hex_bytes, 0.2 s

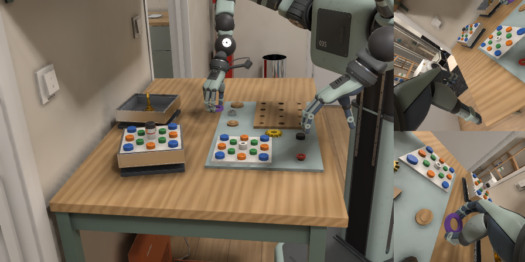R 35 494 1307, 0 100 1, -52 0 -86, 41, tips 13 12 104, 20 66 105, 5 66 105, -8 34 50. L 264 381 858, -1 100 0, 100 1 -4, 81, tips 13 10 103, 18 -89 104, 3 -89 105, -11 -90 102. Base. Camera 563, -2 40 91, 100 5 0

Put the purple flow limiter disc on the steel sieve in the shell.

5CB87B740800800800AAC80080080080080080080080080080080D7E98057FE7FE800800800000800800800800800800800800800800800800800800800
